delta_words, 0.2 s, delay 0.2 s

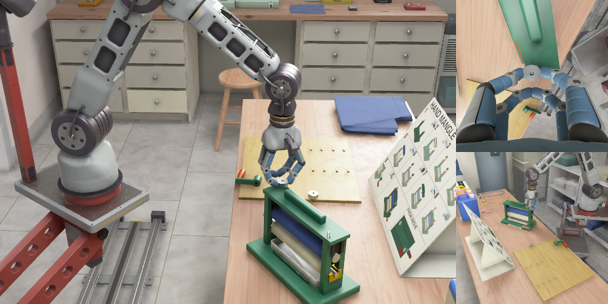R 121 751 1259, 0 100 0, -96 0 -29, 21, tips 18 -18 145, 18 18 145, -18 4 141, -18 -5 141. Base. Camera 947, -1 47 88, 100 1 0

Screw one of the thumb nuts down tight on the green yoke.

R right 2 up 1 away 1 cw 6 close 15t500517492i498475488m500484490r500516491 B500500500
